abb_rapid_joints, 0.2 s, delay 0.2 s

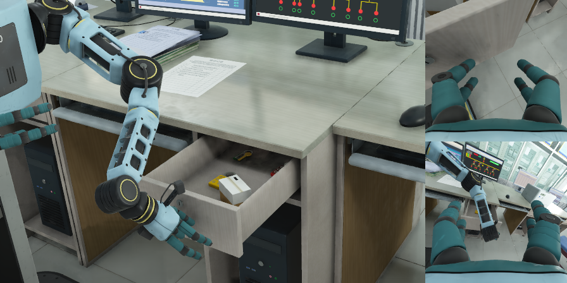R joints 2 49 5 131 121 -57 19, 388 -107 399, 18 98 -7, 92 -14 36, 112, tips 19 -66 131, 19 66 131, -19 66 131, -19 -66 131. L joints 65 9 -102 70 -141 96 44, 519 136 41, 31 59 -74, 88 -47 0, 68, tips 19 42 131, 19 -42 131, -19 -42 131, -19 43 132. Torso joints 589. Camera 1237 -691 841, -54 70 -46, 81 58 -7
T_ROB_R: MoveAbsJ [1.9,48.6,4.8,131.4,121.2,-57.1,19.4], vmax, fine, tool0;
T_ROB_R: g_MoveTo 111.7;
T_ROB_R: Set_thumb [18.6,-65.8,131.2];
T_ROB_R: Set_index [18.6,65.7,131.2];
T_ROB_R: Set_middle [-18.6,65.7,131.2];
T_ROB_R: Set_ring [-18.6,-65.7,131.2];
T_ROB_L: MoveAbsJ [64.9,9.0,-101.7,69.8,-140.7,96.4,43.7], vmax, fine, tool0;
T_ROB_L: g_MoveTo 68.0;
T_ROB_L: Set_thumb [18.6,42.2,131.1];
T_ROB_L: Set_index [18.6,-42.0,131.2];
T_ROB_L: Set_middle [-18.6,-42.1,131.2];
T_ROB_L: Set_ring [-18.6,42.6,131.6];
Set_torso [588.8];

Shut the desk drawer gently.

T_ROB_R: MoveAbsJ [1.9,48.7,4.7,131.4,121.2,-57.0,19.4], vmax, fine, tool0;
T_ROB_L: MoveAbsJ [65.3,12.8,-101.9,72.9,-140.8,96.1,44.0], vmax, fine, tool0;
T_ROB_L: g_MoveTo 67.9;
T_ROB_L: Set_index [18.6,-42.4,131.2];
T_ROB_L: Set_middle [-18.6,-42.0,131.2];
T_ROB_L: Set_ring [-18.6,42.4,131.6];
